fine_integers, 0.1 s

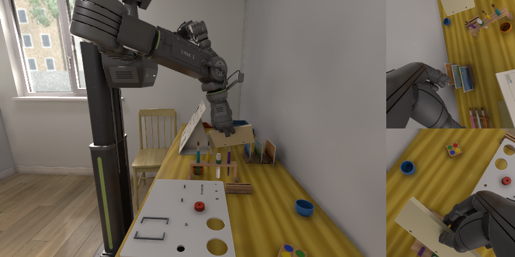R 464 -305 243, 28 65 -70, 5 -74 -67, 2, tips 13 32 105, 21 46 105, 5 46 105, -8 35 48, -19 35 43. L 403 101 440, 6 47 -88, -56 74 36, 81, tips 13 10 103, 18 -89 104, 3 -90 105, -11 -90 102, -24 -88 86. Base. Camera 379 -916 406, -6 97 -25, 100 6 0
46355,-30529,24286,-23824,713,-3667,187,1306,3159,10454,2065,4621,10516,475,4590,10544,-843,3545,4754,-1860,3520,4287,40255,10138,43979,-8245,27424,6616,8060,1267,1035,10330,1773,-8904,10425,334,-8953,10525,-1053,-9011,10210,-2364,-8791,8572,0,0,0

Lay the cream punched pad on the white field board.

43420,-32490,26509,-21625,907,-4647,37,1485,4770,9809,1813,3979,10204,511,3802,10159,-850,3557,4747,-1806,3439,4339,40236,10119,43991,-8242,27422,6625,8060,1267,1035,10330,1773,-8904,10425,334,-8953,10525,-1053,-9011,10210,-2364,-8791,8572,10,-14,-2
